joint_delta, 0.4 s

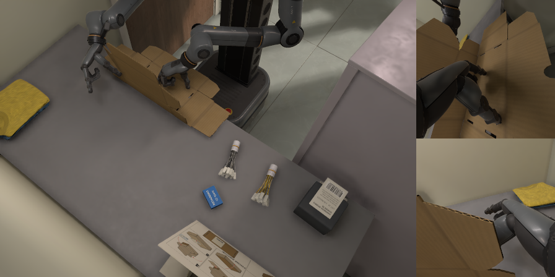R joints 8 19 -13 100 39 -42 45, 633 -137 97, 23 77 -59, 97 -26 4, 74, tips 20 -16 121, 29 105 124, 6 44 75, -13 40 67. L joints -3 18 -41 117 6 -61 -15, 456 31 17, 24 11 -96, -57 82 -5, 71, tips 18 13 121, 29 -106 123, 6 -44 75, -13 -40 67. Torso joints 651. Base. Camera 1022 601 1146, -37 -26 -89, -59 81 1

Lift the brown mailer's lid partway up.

R604505504297570590427501t497500499i500499500m500500500r500500500 L501500501486502505499484t501496501i499505502m500500500r500500500 B500500500
